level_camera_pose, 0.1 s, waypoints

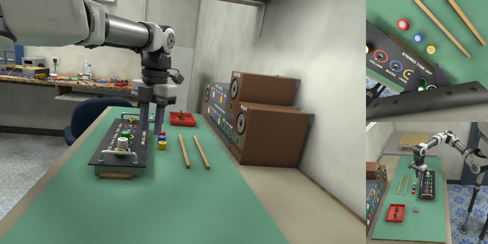R -65 189 571, -1 100 -1, 87 0 -49, 35. Base. Camera 272, 3 27 96, 99 -12 0
R484547393499600499587500451035 B500500500

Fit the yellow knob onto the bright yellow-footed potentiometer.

R490551396500600500587500451035 B499500500
